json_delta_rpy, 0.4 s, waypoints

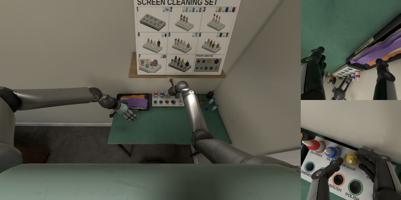R 712 -158 62, 45 22 -87, 42 -91 -1, 40, tips 0 -29 146, 23 26 147, 0 29 147, -23 27 147. L 517 150 94, 23 -39 -89, 85 52 -1, 126, tips 0 75 145, 23 -74 147, 0 -74 147, -23 -74 147. Base. Head 0 54. Camera 129 1 784, 58 0 -81, 0 -100 0

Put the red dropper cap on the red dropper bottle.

{"right": {"position": {"x": -1.8, "y": -1.3, "z": 3.0}, "grip": 0.31, "thumb": {"thumb_x": 0.0, "thumb_y": -0.8, "thumb_z": -1.0}, "index": {"index_x": 0.0, "index_y": 1.4, "index_z": -0.1}, "middle": {"middle_x": 0.0, "middle_y": -1.3, "middle_z": -0.4}, "ring": {"ring_x": 0.0, "ring_y": 1.0, "ring_z": -0.1}}, "left": {"position": {"x": 0.0, "y": 0.1, "z": 0.0}, "thumb": {"thumb_x": 0.0, "thumb_y": -0.3, "thumb_z": 0.3}, "index": {"index_x": 0.0, "index_y": -0.1, "index_z": 0.0}, "middle": {"middle_x": 0.0, "middle_y": 0.6, "middle_z": 0.3}, "ring": {"ring_x": 0.0, "ring_y": -0.2, "ring_z": 0.1}}, "base": {"forward": 0.0, "left": -0.1, "turn_left": 0.0}}
